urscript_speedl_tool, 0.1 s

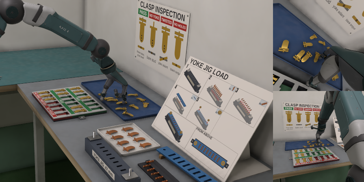R -61 643 1585, -20 98 -7, 92 21 33, 56, tips 15 -2 125, 15 96 126, 6 44 74. Base. Camera 672, 2 35 94, 100 -6 0

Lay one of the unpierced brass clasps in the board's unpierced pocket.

speedl(in_tool([-0.003, 0.004, -0.030, -0.07, -0.06, -0.08]), a=5)
rq_move(104)
set_thumb([0.000, 0.000, 0.000])
set_index([0.000, 0.000, 0.000])
set_middle([0.000, 0.000, 0.000])
set_base([0.000, 0.000, 0.00])
